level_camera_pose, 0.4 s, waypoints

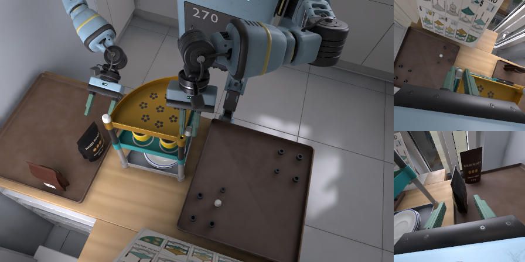R -291 932 553, -26 42 -87, -96 -1 28, 66. L 14 683 370, -5 90 -42, -99 1 15, 20. Base. Camera 1931, 4 88 47, 100 -5 0
R427733388474542413404499528066 L503671342495590458401501515020 B500500500

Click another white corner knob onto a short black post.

L499672343494590458402501518000
